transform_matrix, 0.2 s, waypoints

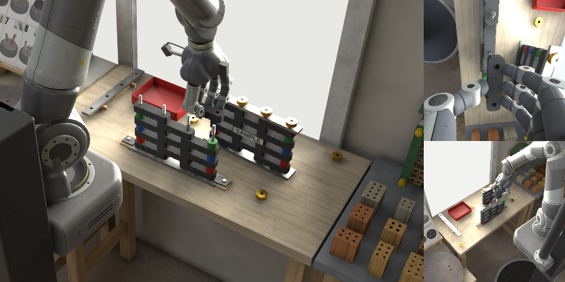R 496 -46 1061, 14 0 -99, 99 7 14, 20, tips 0 -21 174, 30 22 177, 0 22 177, -30 22 177. Base. Camera -554 -716 1975, 66 40 -63, 56 -83 6
matrix: -0.065 0.988 0.140 0.496 0.998 0.066 0.002 -0.046 -0.007 0.140 -0.990 1.061; gripper: 0.020; thumb: 0.000 -0.021 0.174; index: 0.030 0.022 0.177; middle: 0.000 0.022 0.177; ring: -0.030 0.022 0.177
base: 0.000 0.000 0.000

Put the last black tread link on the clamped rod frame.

matrix: -0.059 0.989 0.133 0.492 0.998 0.058 0.010 -0.043 0.002 0.133 -0.991 1.057; gripper: 0.006; thumb: 0.000 -0.003 0.166; index: 0.030 0.012 0.174; middle: 0.000 0.013 0.174; ring: -0.030 0.012 0.174
